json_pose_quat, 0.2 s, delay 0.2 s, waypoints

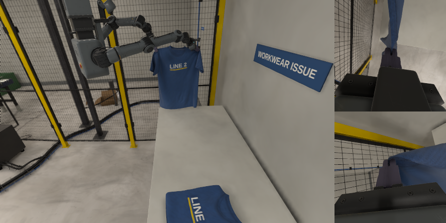R 902 -259 1460, 82 11 -56, -41 -57 -71, 3. L 585 -28 1467, 28 -20 -94, -57 -82 0, 3. Base. Camera -219 -1438 1713, 46 73 -49, 83 -56 -5
{"right": {"position": [0.902, -0.259, 1.460], "rotation": [0.255, -0.796, 0.384, -0.392], "gripper": 0.003}, "left": {"position": [0.585, -0.028, 1.467], "rotation": [0.053, 0.939, -0.296, 0.165], "gripper": 0.003}, "base": [0.000, 0.000, 0.000]}

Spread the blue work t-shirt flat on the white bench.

{"right": {"position": [0.902, -0.259, 1.461], "rotation": [0.251, -0.798, 0.387, -0.387], "gripper": 0.000}, "left": {"rotation": [0.054, 0.938, -0.302, 0.164], "gripper": 0.000}, "base": [0.000, 0.000, -0.002]}
